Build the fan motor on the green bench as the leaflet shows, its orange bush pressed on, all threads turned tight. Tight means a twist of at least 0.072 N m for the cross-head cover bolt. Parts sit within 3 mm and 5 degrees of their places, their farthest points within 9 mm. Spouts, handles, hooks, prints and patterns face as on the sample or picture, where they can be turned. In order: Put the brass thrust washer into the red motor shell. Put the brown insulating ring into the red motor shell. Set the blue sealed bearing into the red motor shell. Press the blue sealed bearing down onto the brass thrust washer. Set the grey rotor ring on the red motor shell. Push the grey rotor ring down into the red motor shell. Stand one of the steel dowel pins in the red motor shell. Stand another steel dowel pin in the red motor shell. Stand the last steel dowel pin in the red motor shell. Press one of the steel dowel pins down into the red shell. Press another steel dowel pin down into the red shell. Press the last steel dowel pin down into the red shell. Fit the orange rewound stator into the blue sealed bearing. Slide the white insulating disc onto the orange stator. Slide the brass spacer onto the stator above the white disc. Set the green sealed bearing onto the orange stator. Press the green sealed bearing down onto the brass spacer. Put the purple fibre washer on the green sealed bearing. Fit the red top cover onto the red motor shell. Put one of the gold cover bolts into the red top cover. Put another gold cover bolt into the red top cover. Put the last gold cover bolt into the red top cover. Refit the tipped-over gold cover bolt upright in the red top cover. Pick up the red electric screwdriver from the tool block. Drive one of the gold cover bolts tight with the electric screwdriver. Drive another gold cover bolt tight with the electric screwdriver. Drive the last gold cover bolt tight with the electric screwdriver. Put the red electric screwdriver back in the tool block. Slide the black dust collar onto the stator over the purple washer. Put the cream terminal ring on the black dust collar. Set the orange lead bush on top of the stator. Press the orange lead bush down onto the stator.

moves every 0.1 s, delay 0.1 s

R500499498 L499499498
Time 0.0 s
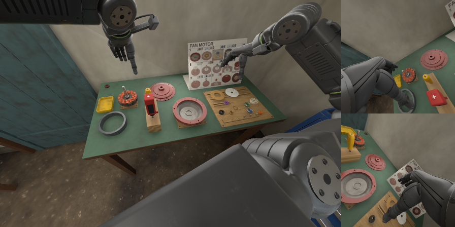C553 R560566352500600500454500589081t513490603i518589604m503590605r489590602l476588586e615555280 L463553341500600500545500411081t513510603i518411604m503410605r489410602l476412586e426499260

L495499495
L487499491
R499499499 L475499485
L463499478
L453499472e462496471
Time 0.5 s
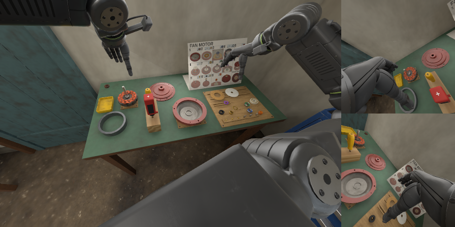C553 R560566352500600500454500589081t513490603i518589604m503590605r489590602l476588586e614555280 L457553337500600500545500411081t513510603i518411604m503410605r489410602l476412586e419498256

L445500468e458497464
L441500466e456500460
R500499498 L440500465e456504457
L440500464e457508456
L439500464e459512454
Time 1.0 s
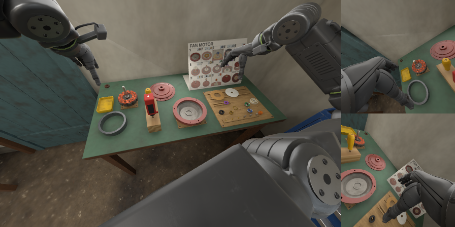C553 R560566352500600500454500589081t513490603i518589604m503590605r489590602l476588586e615555281 L431553322500600500545500411081t513510603i518411604m503410605r489410602l476412586e401498240

L439499464e462515453
L439500464e465519452
L440499465e468522452
L441500465e472524453
L444500467e476524456
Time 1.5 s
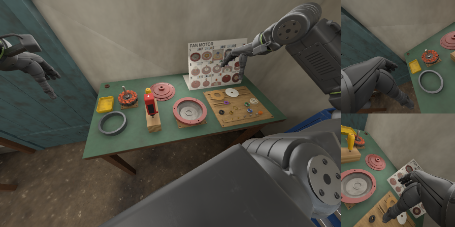C553 R560566352500600500454500589081t513490603i518589604m503590605r489590602l476588586e615555281 L408553310500600500545500411081t513510603i518411604m503410605r489410602l476412586e387506219

L449500469
L456500473
L463500478
L470500482
L477500486
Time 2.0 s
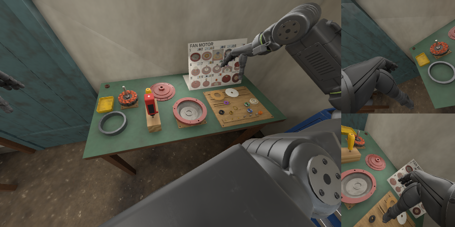C553 R560566352500600500454500589081t513490603i518589604m503590605r489590602l476588586e615555281 L390553299500600500545500411081t513510603i518411604m503410605r489410602l476412586e380515206

L485500490
hold
L497499497
hold
hold
hold
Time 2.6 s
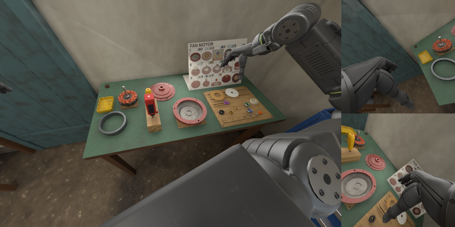C553 R560566352500600500454500589081t513490603i518589604m503590605r489590602l476588586e615555281 L387553297500600500545500411081t513510603i518411604m503410605r489410602l476412586e379518203

hold
hold
L500499498
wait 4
R498500500
R494502501500498501500
R490504502500497502500e496502508
R486506504499496502500e497503509
R482507505499495502500e494503514
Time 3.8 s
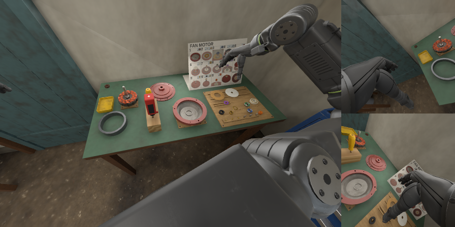C553 R558567353499600499453500588081t513490603i518589604m503590605r489590602l476588586e614556283 L387553297500600500545500411081t513510603i518411604m503410605r489410602l476412586e379518203

R477508507499494503500e494501515
R474509507499493503500e491500519
R472509508499492502500e492499518
R470509508499492502500e491496519
R470509508499492501500e489493520
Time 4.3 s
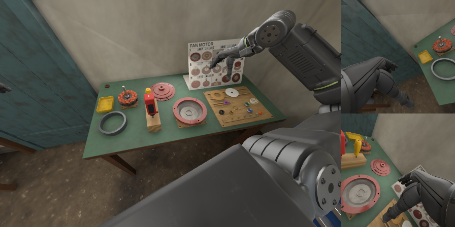C553 R548571356496600497444500583081t513490603i518589604m503590605r489590602l476588586e611555290 L387553297500600500545500411081t513510603i518411604m503410605r489410602l476412586e379518203

R472510508500493500500e491488518
R476509509500493498500e491484516
R481509509501494497500e492481515 Le501497500
R488508510501496496500e493480511
R497507511502499496500e495476507 Le501496501
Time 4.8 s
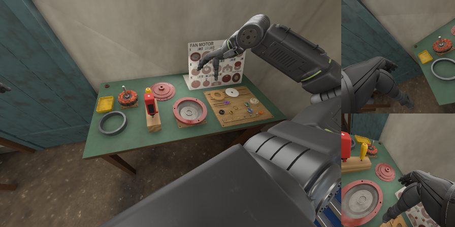C553 R537575360498600496436502577081t513490603i518589604m503590605r489590602l476588586e608549297 L387553297500600500545500411081t513510603i518411604m503410605r489410602l476412586e379517203

R506507512502501495500e497474502
R517506513503504495500e500473496
R528507514503506494500e503472490
R537506512503508495500e505474485
R545506510502510495500e507477481
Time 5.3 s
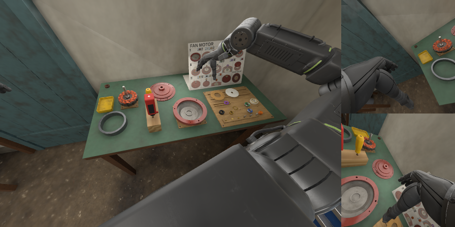C553 R542578366505600499439504579081t513490603i518589604m503590605r489590602l476588586e608539295 L387553297500600500545500411081t513510603i518411604m503410605r489410602l476412586e379517203

R552506507502512497500e509481476
R557508505502514498500e510486474
R560509502502515499500e511491472
R560511498501515500500e512497471
R558512494501514501500e511501472
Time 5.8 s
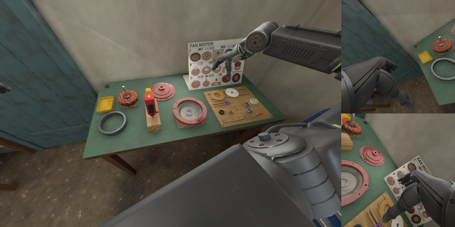C553 R564581369508600501454503589081t513490603i518589604m503590605r489590602l476588586e612532284 L387553297500600500545500411081t513510603i518411604m503410605r489410602l476412586e379517203

R554514491501514502500e511505472
R549516489500513503500e510508474
R543517489500512503500e508508478
R537517488499510503500e507509480
R530515489500509503500e506509482
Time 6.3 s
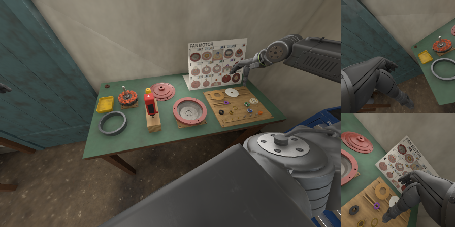C553 R585587366504600501471500596081t513490603i518589604m503590605r489590602l476588586e616535273 L387553297500600500545500411081t513510603i518411604m503410605r489410602l476412586e379517203

R523512490500507503500e504507487
R516510492500505503500e503506490
R510506494e502505494
R506503496500502501500
R502500498500501500500
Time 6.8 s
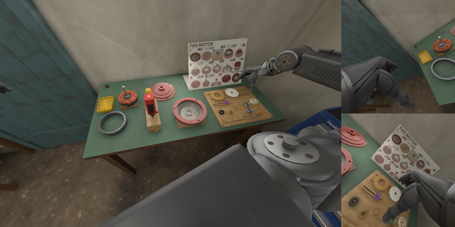C553 R593592363500600500479500598081t513490603i518589604m503590605r489590602l476588586e617537269 L387553297500600500545500411081t513510603i518411604m503410605r489410602l476412586e379517203

hold
hold
hold
hold
R500499498
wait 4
B500494492
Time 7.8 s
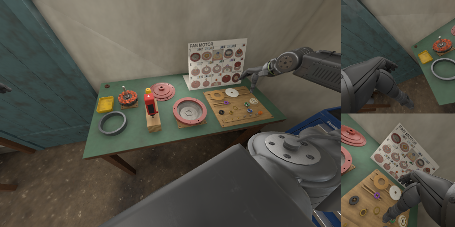C553 R593592363500600500480500598081t513490603i518589604m503590605r489590602l476588586e617537269 L387553297500600500545500411081t513510603i518411604m503410605r489410602l476412586e379517203

B501482478
B502468462
R506503502 B502457449
B501450440
B500446435
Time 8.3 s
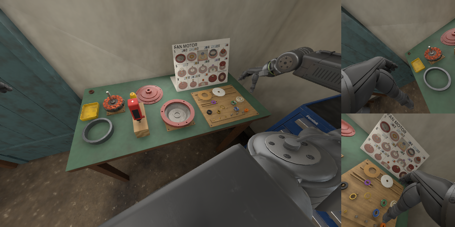C553 R594592363500600500480500598081t513490603i518589604m503590605r489590602l476588586e622537268 L387553298500600500545500411081t513510603i518411604m503410605r489410602l476412586e383517208

B500446435
B501450439
B501457448
B501467461
B501480476
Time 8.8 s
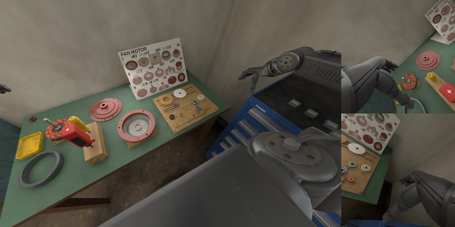C553 R593593362500600500480500598081t513490603i518589604m503590605r489590602l476588586e618537267 L386553297500600499545500411081t513510603i518411604m503410605r489410602l476412586e379517204

L496500496
hold
hold
hold
hold
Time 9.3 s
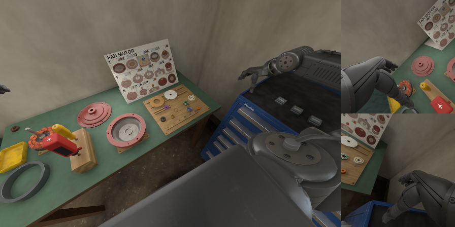C553 R593591363500600500480500598081t513490603i518589604m503590605r489590602l476588586e618537269 L386553297500600500545500411081t513510603i518411604m503410605r489410602l476412586e380517204

hold
hold
hold
hold
hold
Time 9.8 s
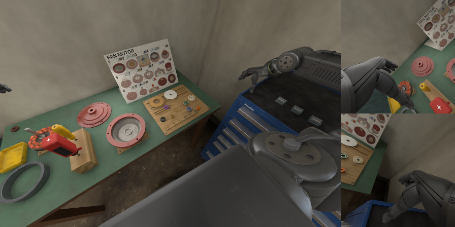C553 R593592363500600500480500598081t513490603i518589604m503590605r489590602l476588586e617537269 L387553297500600500545500411081t513510603i518411604m503410605r489410602l476412586e379517203

hold
hold
Rm500498500
Ri498500500m500483498r500489501l500497502
Ri496500500m500460486r500467495l501480506
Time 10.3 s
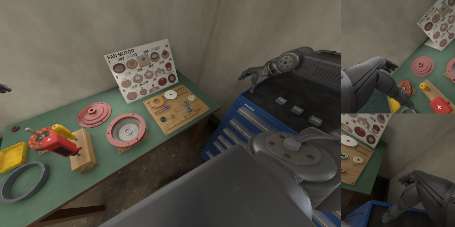C553 R593592363500600500480500598081t513490603i517589604m503585605r489588602l476587586e617537269 L387553297500600500545500411081t513510603i518411604m503410605r489410602l476412586e379517203

Ri496500500m501452466r501448474l505453495
Ri497500500m502465461r502456458l506448471
Rm502485471r502477459l504466461
Rm501497487r500495477l501490471
Rr500500492l500502488
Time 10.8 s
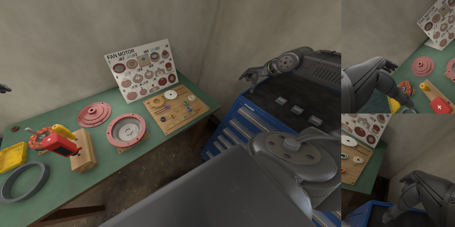C553 R593592363500600500480500598061t513490603i513589604m505537565r491533560l482531559e617537269 L387553297500600500545500411081t513510603i518411604m503410605r489410602l476412586e379517203

Rt500501500i500499500r500500497l501501495
R494502499t500506501i500494501
R486505498t500509499i500489497
R475511498t500512494i500485489l500500499
R465515497t500513488i500487487
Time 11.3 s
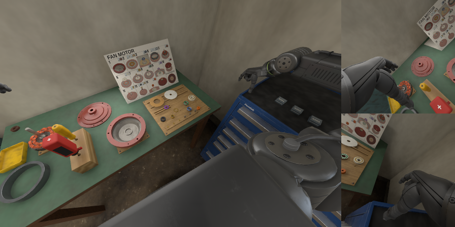C553 R590593363500600500480500598049t513497604i513579604m505537563r491533555l482533551e617537270 L387553297500600500545500411081t513510603i518411604m503410605r489410602l476412586e379517203

R455520497t500511488i500490490
R447523497t500508492i500497496
R442526496i500497499
R440526496t500503499
R439527496t500502499i501495499m500500499l500500499
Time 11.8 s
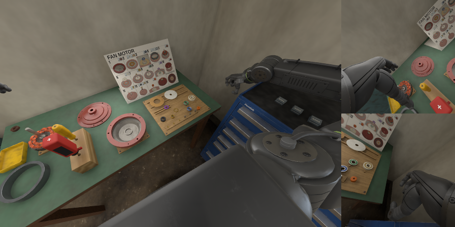C553 R571603362500600500480500598028t513511591i513567592m505537563r491533555l482533550e615541280 L387553297500600500545500411081t513510603i518411604m503410605r489410602l476412586e379517203

R440526497i500499500
R439526497
R440526496
R439527496501499500500m500500501
R440527496l500500501
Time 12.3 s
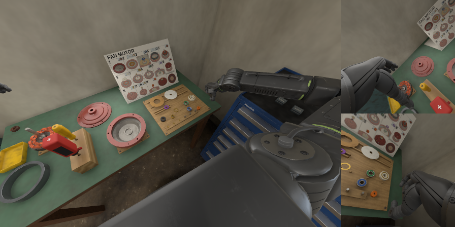C553 R543615361500600500480500598026t513513590i513565591m505537562r491533555l482533550e608551296 L387553297500600500545500411081t513510603i518411604m503410605r489410602l476412586e379517203

R440527496
R440526497e464532539
R442526497
R447525497
R454524496
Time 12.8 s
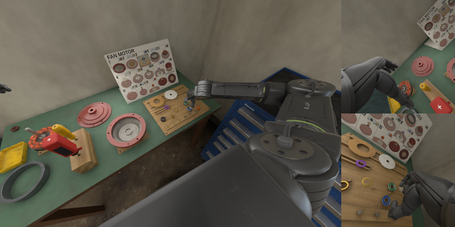C553 R519627360501600500479500598026t513513590i513565591m505537563r491533555l482533550e594565311 L387553297500600500545500411081t513510603i518411604m503410605r489410602l476412586e380517203

R462522497500499501500
R472520497
R482517498
R490512498
R496507499
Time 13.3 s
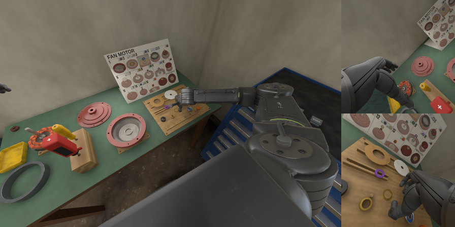C553 R508634359500600500478500598026t513513590i513565591m505537563r491533555l482533550e584572317 L387553297500600500545500411081t513510603i518411604m503410605r489410602l476412586e380517203

hold
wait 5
R501499500
hold
hold
hold
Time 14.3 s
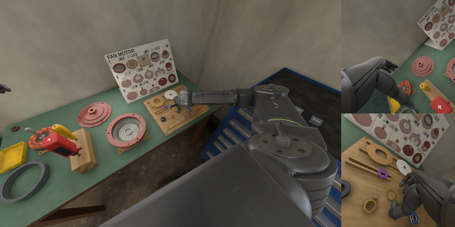C553 R507636359500600500478500598026t513513590i513565591m505537563r491533555l482533550e584573317 L387553297500600500545500411081t513510603i518411604m503410605r489410602l476412586e380517203

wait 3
R500505499
R500510498
R499514498
R500514499500501500500
R500511499
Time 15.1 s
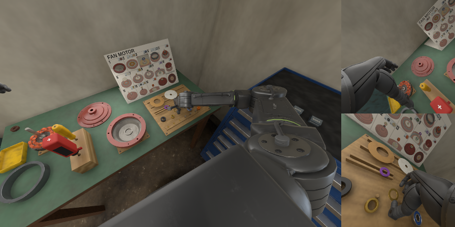C553 R507640359500600500479500598026t513513590i513565591m505537563r491533555l482533550e583574317 L387553297500600500545500411081t513510603i518411604m503410605r489410602l476412586e380517203

R500508499
hold
R500502499
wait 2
Rt501504500i501495500
Rt501510500i501490500
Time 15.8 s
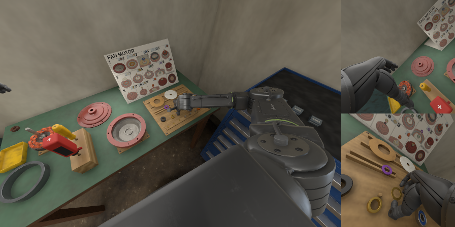C553 R507641359500600500479500598026t513513590i513565591m505537563r491533555l482533550e582575317 L387553297500600500545500411081t513510603i518411604m503410605r489410602l476412586e379517203

R501500499t500502500i500498500m500500499l501500499
R501500499t500502500i500498500m500500497r500501498l501500498
Rt500501500i500499500r500500497
Rm500500497l501500498
Rt500502500i500497500m500500497r500500498l500500498
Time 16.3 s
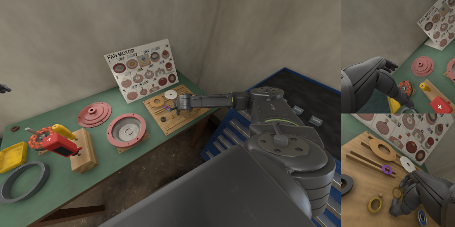C553 R507641359500600500479500598016t514519590i514559591m505537560r492534553l482533548e583575317 L387553297500600500545500411081t513510603i518411604m503410605r489410602l476412586e380517203

Rt500503500i500497500r500500498l500500498
Rm500500497l500500498
Rr500501498l500501498
R501498499t501503499i501496499
R501491499500499500500
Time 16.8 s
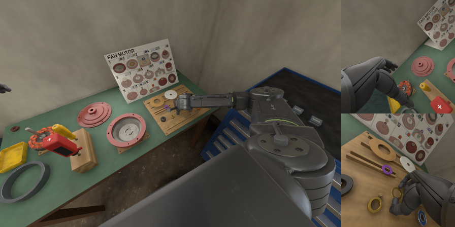C553 R507641359500600500479500598016t514520591i514558591m505537556r492534550l482533546e583575317 L387553297500600500545500411081t513510603i518411604m503410605r489410602l476412586e380517203

R500482499500497500500r500501499
R496469497500494500500
R489461493500492500500
R475464484500490500500
R460473475500489500500t500503499i500497499
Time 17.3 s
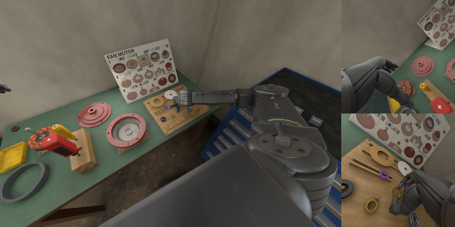C553 R505631358500600500473500596016t514519591i515558591m505537556r492535549l482534545e583572317 L387553297500600500545500411081t513510603i518411604m503410605r489410602l476412586e380517203

R448484468500488500500r500500501e467508516
R443492465500487500500m500500501l500500501e460512517
R442497464500487500500e455513516
R442499463500487500500e452509516
R441499463500487500500e448498518
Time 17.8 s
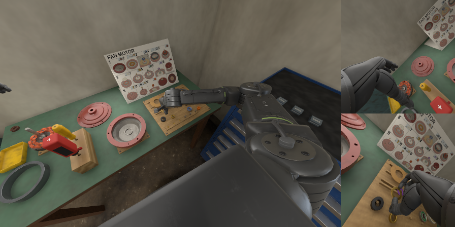C553 R484626345500600500456500590016t514519591i514558591m505537557r492535550l482534546e568576324 L387553297500600500545500411081t513510603i518411604m503410605r489410602l476412586e380517203

R441499463500487500500e444488519
R442499464500487501500e440478518
R443500465500487501500e440480513
R446501466500488500500e443487507
R450503468500489500500
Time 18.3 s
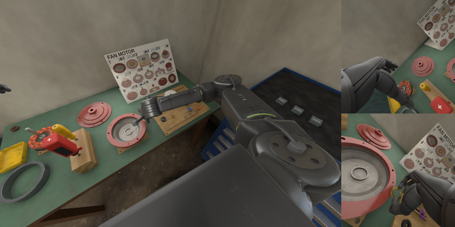C553 R459626331500600500441500580016t514519591i514558591m505537557r492535550l482534546e544570330 L387553297500600500545500411081t513510603i518411604m503410605r489410602l476412586e380517203

R457506473500491500500t499504499m500500499l501500499
R466510478500493501500r500500499
R477514484500495501500i501496499
R486515490t500503499i500497499
R494511495
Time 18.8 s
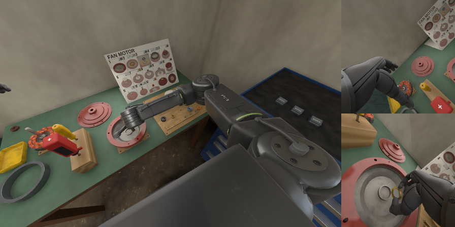C553 R444630321500600500432500573015t513520591i514558591m505537556r492535550l482534545e530573328 L387553297500600500545500411081t513510603i518411604m503410605r489410602l476412586e380517203

hold
hold
hold
R501499500
hold
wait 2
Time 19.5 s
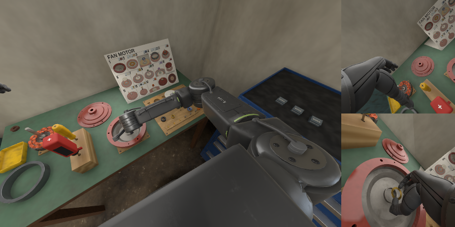C553 R442632320500600500432500573015t513520591i514558591m505537556r492535550l482534545e529574328 L387553297500600500545500411081t513510603i518411604m503410605r489410602l476412586e380517203

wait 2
R499504500
R498508500
R498511500
R499511500
R500509500
R500507499
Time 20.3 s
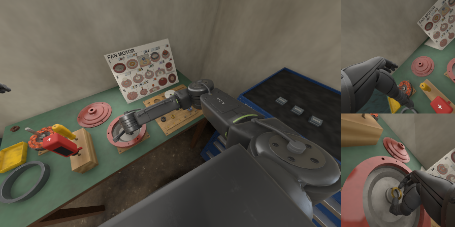C553 R441636321500600500432500573015t513520591i514558591m505537556r492535550l482534545e528577327 L387553297500600500545500411081t513510603i518411604m503410605r489410602l476412586e380517203

hold
hold
R501500500
hold
hold
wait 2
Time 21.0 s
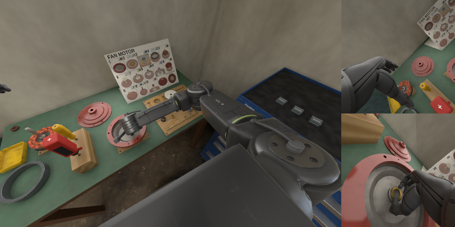C553 R441638321500600500432500573015t513520591i514558591m505537556r492535550l482534545e528577326 L387553297500600500545500411081t513510603i518411604m503410605r489410602l476412586e380517203

Rt500501500i500499500
Rt500499500i500501500
Rt500498500i500502500
Rt500497500i500503500
Rt499495500i499505500m500500503r500500502l500500501
Rt500496500m500500504r500499504
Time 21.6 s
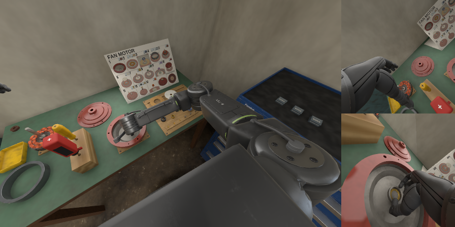C553 R441638321500600500432500573020t513517591i514561591m505537556r492535550l482534545e528577326 L387553297500600500545500411081t513510603i518411604m503410605r489410602l476412586e380517203

hold
Rm500500503l500500501
Rm500500502r500500502l500500501
Rm500500502l500500501
Rr500500502l500500501
Rl500500501
Rl500500501
Rl500500501
R502495499l500499502e499494502
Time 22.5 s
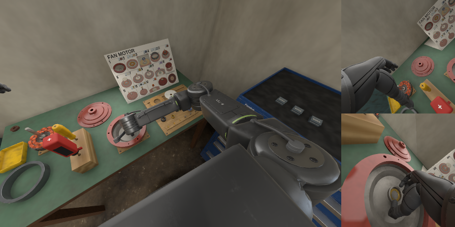C553 R441638321500600500432500573024t513514591i513564591m505537562r492534555l482534548e528577326 L387553297500600500545500411081t513510603i518411604m503410605r489410602l476412586e380517203

R502488499
R501478500
R501470499e500482506
R501467500e499473508
R501469499e496467508
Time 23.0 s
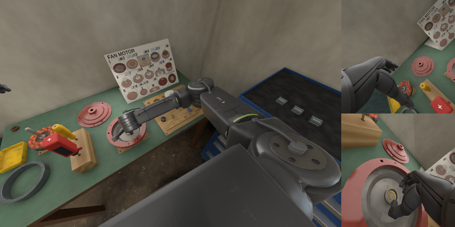C553 R441631320500600500432500573024t513514591i513564591m505537562r492534556l482533550e528571328 L387553297500600500545500411081t513510603i518411604m503410605r489410602l476412586e380517203

R501476500e496471506
hold
hold
R502498499
hold
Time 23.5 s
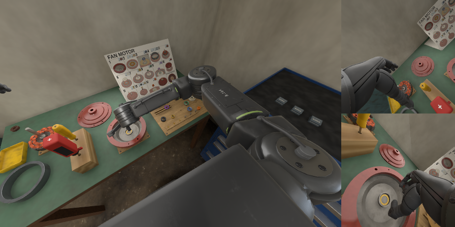C553 R441623321500600500432500573024t513514591i513564591m505537562r492534556l482533550e527564330 L387553297500600500545500411081t513510603i518411604m503410605r489410602l476412586e380517203

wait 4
Rt500500501i500502501m500500501
Rt500492507i500513504m499503510r500500505l501500501
Rt500479510i501530504m498523530r498506523l501499512
Rt500466505i503538499m498555533r497537540l497518535
Rt499463492i505532494m499568518r493567530l492552534
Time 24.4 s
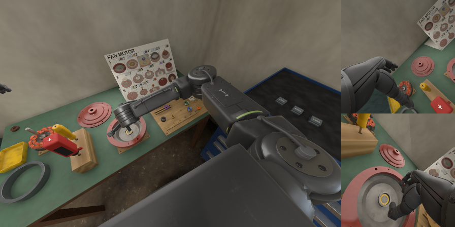C553 R441623320500600500432500573066t513495601i514591596m504556591r490540579l483532564e527564330 L387553297500600500545500411081t513510603i518411604m503410605r489410602l476412586e380517203

R501499500i504519493m500551501r498566512l491572506
Rm500525494r502543495l493557487
Rm500510495r504519492l499525485
Rt500498497r502509494l501506494
R504500504t500505505i500494505m500495505r501496503l503495505
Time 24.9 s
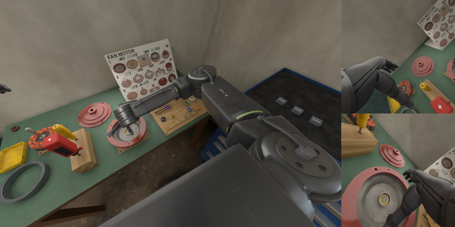C553 R441623320500600500432500573081t512469590i518610590m503609592r489608590l474603573e527564330 L387553297500600500545500411081t513510603i518411604m503410605r489410602l476412586e380517203

R508500511t500511509i500489509m500489509r500491507l502493507
R515501522t500511509i500488509m500489509r500489508
R522502533501501501500t500504503i500499500m500500499r500496503l501498502
R528503543t500502500i500500499m500501498r500497502l500498501e533494505
R532504551501501501500t500496497i500497502m500498501l500499501
